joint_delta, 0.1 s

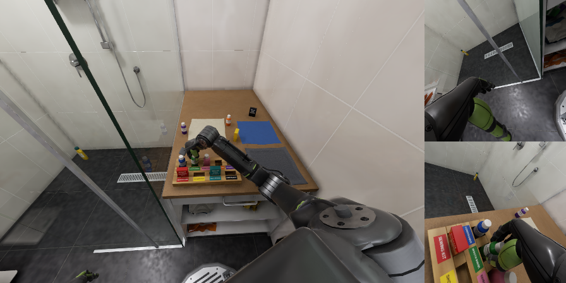R joints 36 25 -30 97 29 -81 18, 554 -166 891, -1 0 -100, 97 24 -1, 26, tips 16 25 124, 22 64 125, 4 66 126, -13 59 122, -28 61 109. L joints -30 42 -3 120 22 -58 26, 281 321 723, -17 0 -98, -98 0 17, 96, tips 15 12 123, 21 -106 124, 4 -106 125, -13 -107 122, -28 -104 102. Torso joints 445. Base. Head -27 42. Camera 96 -37 1422, 66 -34 -67, -45 -89 0

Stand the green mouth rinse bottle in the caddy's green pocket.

R496500499499498504500485t500511498i499496499m500494498r500500500l500500500 B500500500 E499500
